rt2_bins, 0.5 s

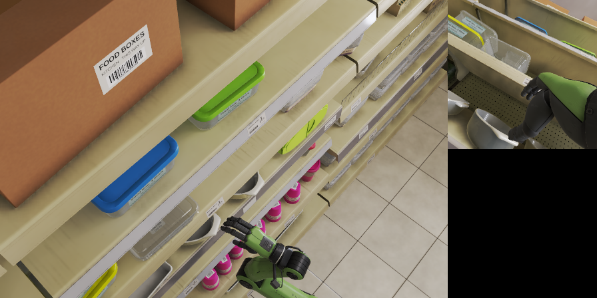R 454 -337 125, 83 -35 -43, 40 -17 90, 74, tips 15 2 124, 21 91 126, 4 91 125, -12 92 122. Camera 411 221 1579, 6 -51 -86, -99 -10 -1

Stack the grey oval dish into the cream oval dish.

0 128 128 115 128 128 128 59 128 128 128 128 128 128 128 128 128 128 128 128
